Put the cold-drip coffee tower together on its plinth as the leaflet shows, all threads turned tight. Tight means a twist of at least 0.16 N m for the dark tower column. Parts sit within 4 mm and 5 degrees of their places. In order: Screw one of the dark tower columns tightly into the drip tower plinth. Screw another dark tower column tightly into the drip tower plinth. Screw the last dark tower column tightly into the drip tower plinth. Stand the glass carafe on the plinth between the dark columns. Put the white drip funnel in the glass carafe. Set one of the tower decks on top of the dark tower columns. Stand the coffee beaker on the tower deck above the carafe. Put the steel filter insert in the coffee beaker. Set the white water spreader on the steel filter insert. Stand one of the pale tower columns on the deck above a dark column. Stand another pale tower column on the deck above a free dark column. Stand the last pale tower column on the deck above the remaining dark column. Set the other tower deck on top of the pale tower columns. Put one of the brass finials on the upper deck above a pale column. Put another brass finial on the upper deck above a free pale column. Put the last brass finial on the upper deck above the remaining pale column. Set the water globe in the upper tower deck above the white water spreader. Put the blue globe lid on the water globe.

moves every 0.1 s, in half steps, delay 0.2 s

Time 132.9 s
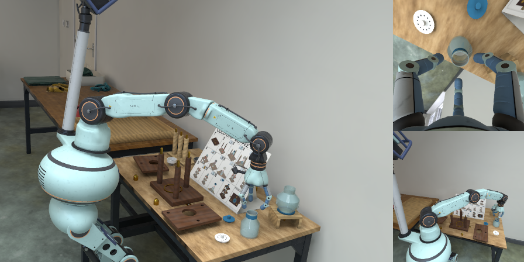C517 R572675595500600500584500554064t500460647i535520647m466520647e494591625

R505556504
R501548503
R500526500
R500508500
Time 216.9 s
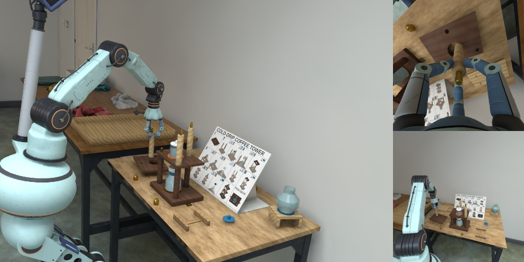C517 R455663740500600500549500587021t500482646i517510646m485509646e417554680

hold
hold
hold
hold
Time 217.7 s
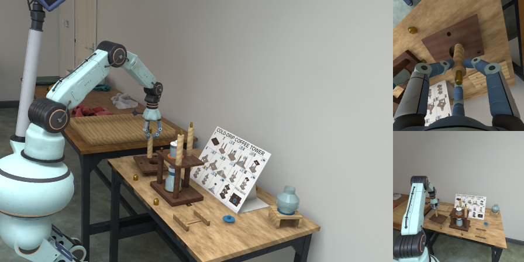C517 R455664740500600500549500587021t500482646i517510646m485509646e414554678

R536428411m523484484
R540420402500502500500
R540420402
R541420400497502501500
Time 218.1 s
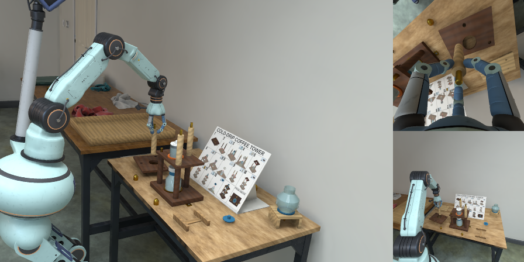C517 R462650723500600501549500587021t500482646i516510646m484509646e414545667

R541422400497502501500
R542422401
R538430405
R529456427498502499500
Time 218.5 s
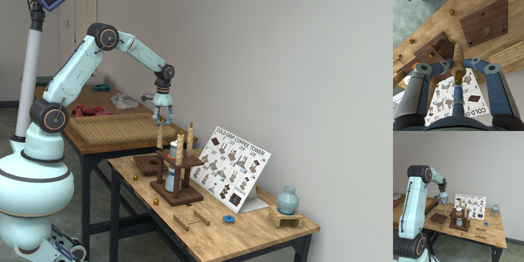C517 R471633702500600501551500586021t500482646i516510646m484509646e411535653

R520478452
R511490479
hold
hold
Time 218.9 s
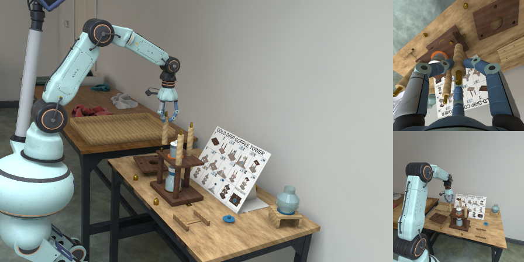C517 R477624688500600500552500586021t500482646i516510646m484509646e408530644

hold
hold
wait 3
R494504489
R488506477
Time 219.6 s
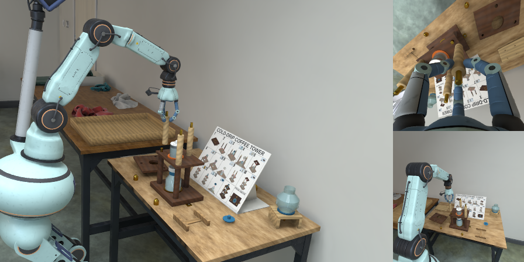C517 R477624688500600500552500586021t500482646i516510646m484509646e408530644

R486506472
R489508476
R493512486
R497514497
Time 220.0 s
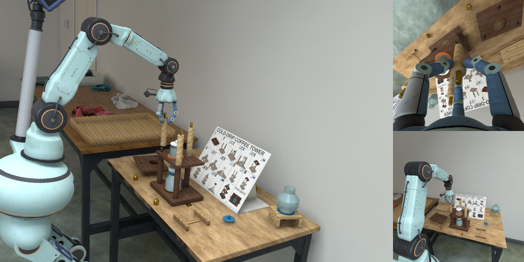C517 R475625684500600500552500586021t500482646i516510646m484509646e406529642

R500518500i477485484m524485484
R500522500
R502524501
R501522503
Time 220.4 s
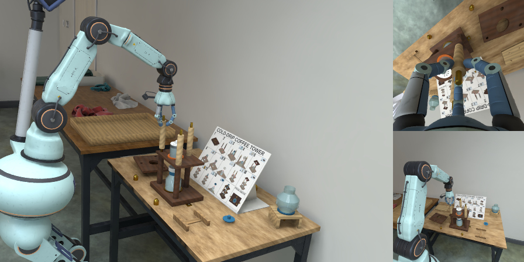C517 R474628682500600500552500586021t500482646i516509646m484509646e406529642

R499514502
hold
hold
hold
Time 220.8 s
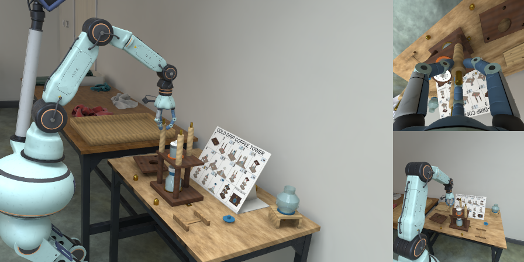C517 R475632682500600500552500586020t500482646i516509646m484509646e408530643

R500504500t500510495i487492493m513492493
R500502500t500500501i499500500m501500500
Rt500498500i502501500m498501500
Rt500496500i503502500m497502500
Rt500492499i507504500m493504500
Rt500491500i507504500m492505500
Rt500494500i505503500m494503500
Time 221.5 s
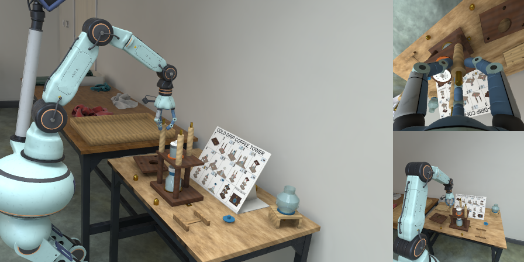C517 R475632682500600500552500586027t500479646i519511646m482511646e408530643

R500498500t500494500i505503500m494503500
R500482500t500485500i514508500m486508500
R500464500t500474500i523514500m477514500
R500448500t500471500i526515500m475515500
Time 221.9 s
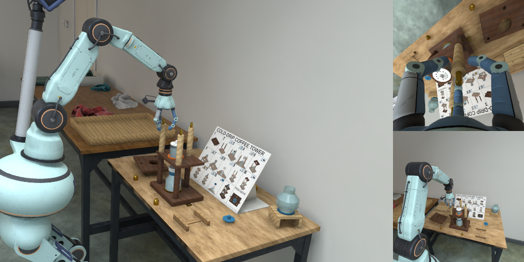C517 R475632682500600500552500586042t500471646i525514646m475514646e408530643

R499440502t500480500i518511500
R495454511
R489478526500502500500
R480516548500506500500
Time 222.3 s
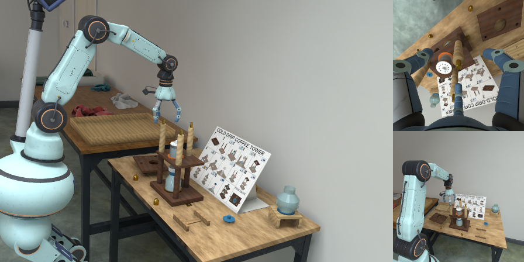C517 R474621683500600500552500586104t500439646i552530647m449530647e405528641

R472548566500510500500
R465570576500512500500
R463584582502516501500
R463588582502518501500
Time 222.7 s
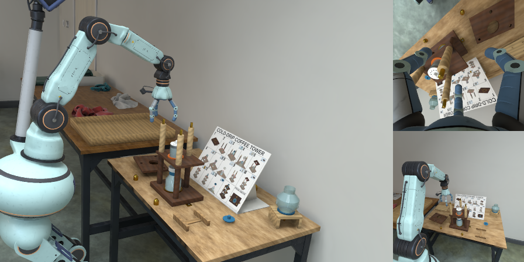C517 R470624692500600500555500583107t500438646i553531646m447531647e405529644

R464590580502520501500
R464590580502522501500
R464590580503524499500
R464590580503522499500
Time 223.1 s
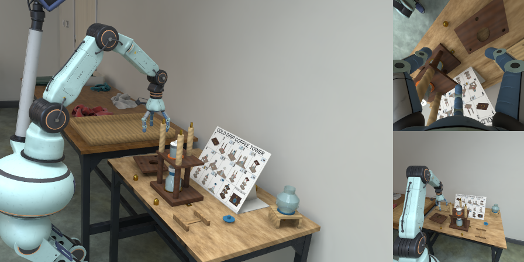C517 R461645711500600499567501574107t500438646i553531646m447531647e410536656

R464590580502522501500
R464592578502520501500
R464592578502516501500
R465592576503512499500
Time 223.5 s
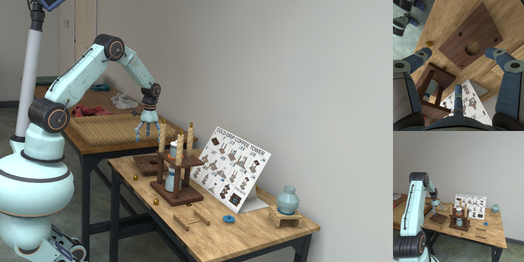C517 R453663727500600500578500563107t500438646i553531646m447531647e413547671

R468588569501510498500
R477572553
R487550531502504501500
R494524515
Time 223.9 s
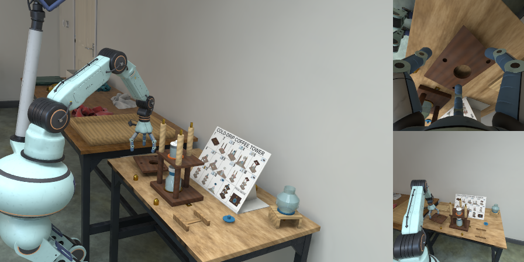C517 R445683743500600499584500554107t500438646i553531646m447531647e414563685

R498508504
hold
hold
hold
hold
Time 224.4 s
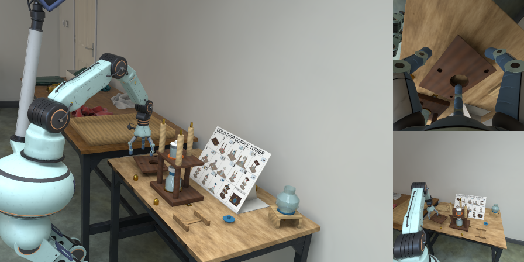C517 R443690747500600500585500553107t500438646i553531646m447531647e414569689

R503510499
R503522499
R501532498
R501536498
R501538498
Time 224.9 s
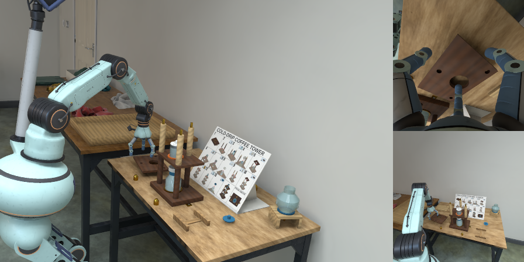C517 R444692747500600500585500553107t500438646i553531646m447531647e415570690

R500538500
R500524500
hold
hold
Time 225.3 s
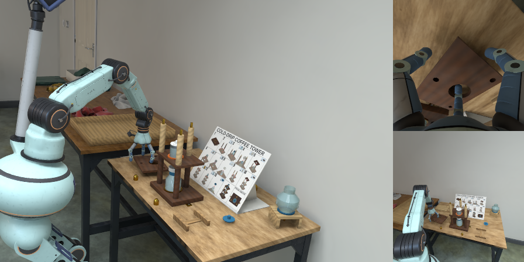C517 R444700747500600500585500553107t500438646i553531646m447531647e416576692

hold
Rt500515500i489494500m510494500
hold
Ri490494500m510494500
Rt500504500i490494500m510494500
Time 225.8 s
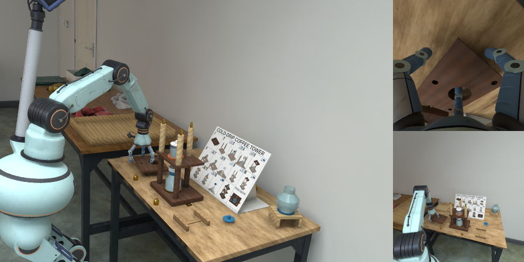C517 R444701747500600500585500553103t500441647i552530647m448530647e416576692

Ri502500500m510494500
Rt500503500i503502500m500501500
Rt500505499i491496499m508497499
Rt500520496i471485493m524487493
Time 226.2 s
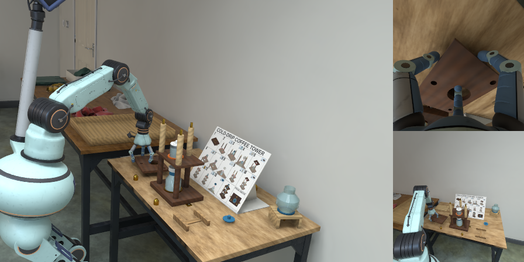C517 R444701747500600500585500553081t500453647i543523647m458523647e416576692

Rt500531490i456475482m540477482
Rt500535487i453474478m545475477
R500494500t500534488i454475479m545476478
R500484500
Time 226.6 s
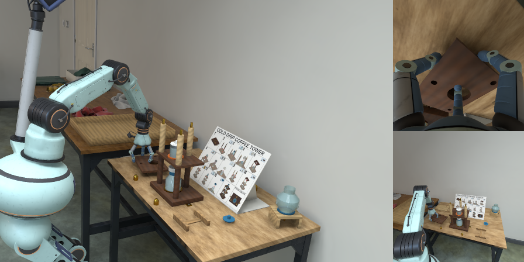C517 R444701747500600500585500553076t500456646i542523646m460522646e416576692

R500458500501502498500
R500424500500508500500
R500394500498514499500
R500378500498522499500
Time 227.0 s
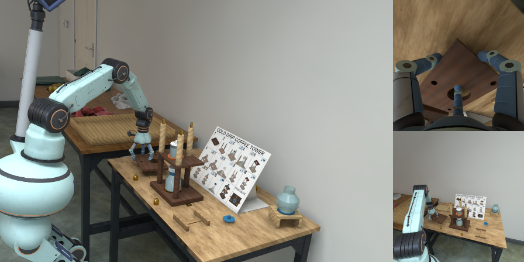C517 R444697747500600501585500552075t500458646i542523646m460522646e415573691

R498374499498532499500
R501370498500544500500
R502374496500552500500
R506380492499562502500
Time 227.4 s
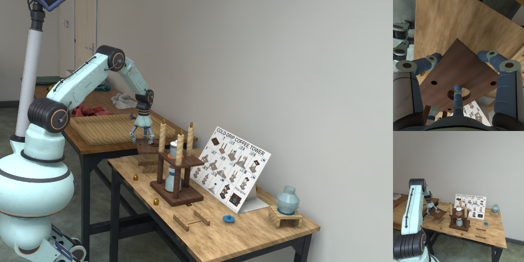C517 R444672747500600500593500537075t500458646i542523646m460522646e411558684

R509390484497570501500
R515400476498580499500
R524408465498588499500
R530418454499594502500
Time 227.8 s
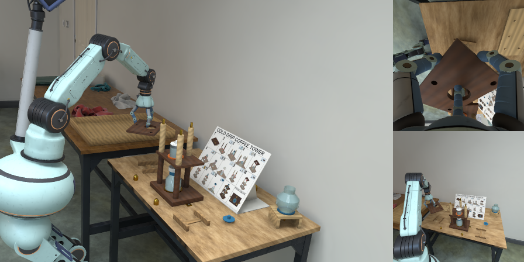C517 R445646745500600500600500493074t500458646i542523646m460522646e407547675

R537426444499598502500
R545434430497600501500
R550446419498600499500i454477479
R555458412498598499500
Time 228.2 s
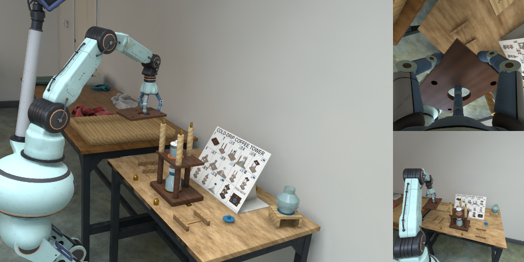C517 R452627735500600500571500430074t500458646i542523646m460522646e406539666

R560466406499596502500
R564474401499590502500
R569478395497582501500m545477479
R570480393497572501500
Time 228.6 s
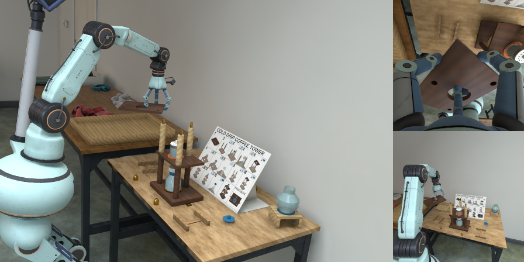C517 R462618719500600500513500401074t500458646i541523646m460522646e406533655

R570482393498564499500
R570484393500554500500
R566492396500544500500
R565502399497536501500
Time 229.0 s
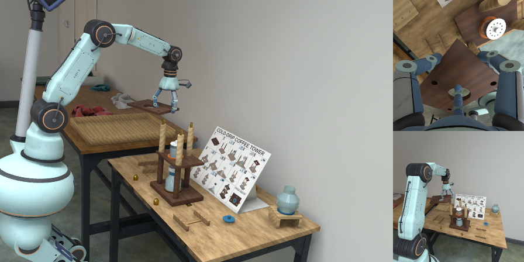C517 R479613694499600500450500413074t500458646i541523646m460522646e409531646

R551514422497524501500
R532526451500516500500
R517524477500508500500
R506512492
